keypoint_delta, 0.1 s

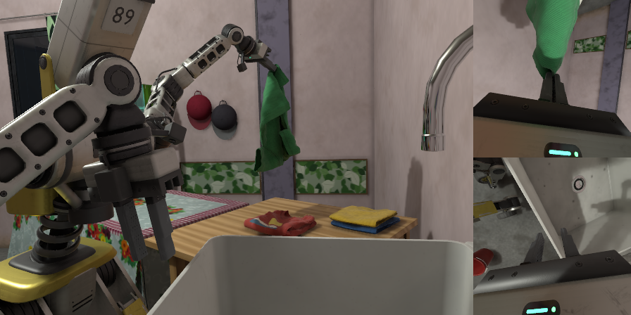R -115 168 466, 17 99 3, 90 -14 -42, 34. L 137 -150 1439, 67 49 56, -61 -8 79, 3. Base. Camera 400, -1 12 99, 100 5 0

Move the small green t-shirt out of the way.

R500500500 L480510482509509484500510489
